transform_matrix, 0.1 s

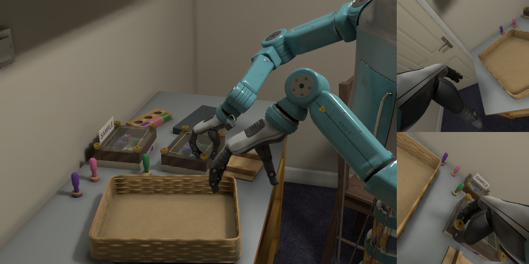R 498 -263 862, 0 -1 -100, 86 -51 0, 28, tips 14 25 124, 24 68 125, 6 68 125. L 478 233 1056, 0 0 -100, -100 0 0, 96, tips 15 12 123, 21 -106 124, 4 -106 125. Base. Camera 652 1047 1547, -9 -90 -42, -99 10 -1
right matrix: 0.513 0.859 -0.005 0.498 0.859 -0.513 -0.006 -0.263 -0.007 -0.001 -1.000 0.862; gripper: 0.028; thumb: 0.014 0.025 0.124; index: 0.024 0.068 0.125; middle: 0.006 0.068 0.125
left matrix: 0.000 -1.000 0.000 0.478 -1.000 0.000 -0.002 0.233 0.002 0.000 -1.000 1.056; gripper: 0.096; thumb: 0.015 0.012 0.123; index: 0.021 -0.106 0.124; middle: 0.004 -0.106 0.125
base: 0.000 0.000 0.000

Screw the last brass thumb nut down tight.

right matrix: 0.088 0.996 -0.005 0.498 0.996 -0.088 0.004 -0.264 0.004 -0.005 -1.000 0.863; gripper: 0.020; thumb: 0.015 0.029 0.124; index: 0.024 0.063 0.125; middle: 0.006 0.063 0.125
left matrix: 0.000 -1.000 0.000 0.478 -1.000 0.000 -0.001 0.233 0.001 0.000 -1.000 1.056
